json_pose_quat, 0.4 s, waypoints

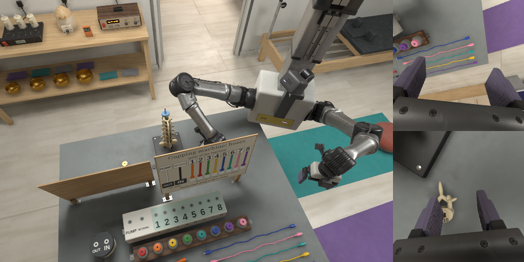R 335 -393 63, -19 -46 -87, -93 36 1, 54. L 560 80 393, 0 0 -100, 0 100 0, 94. Base. Camera 1002 -340 1258, -54 -7 -84, -20 98 5
{"right": {"position": [0.335, -0.393, 0.063], "rotation": [0.216, 0.550, -0.794, 0.141], "gripper": 0.054}, "left": {"position": [0.560, 0.080, 0.393], "rotation": [0.000, -0.001, 1.000, 0.000], "gripper": 0.094}, "base": [0.000, 0.000, 0.000]}

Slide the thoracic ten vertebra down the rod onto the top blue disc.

{"right": {"position": [0.377, -0.378, 0.071], "rotation": [0.214, 0.549, -0.795, 0.146]}}
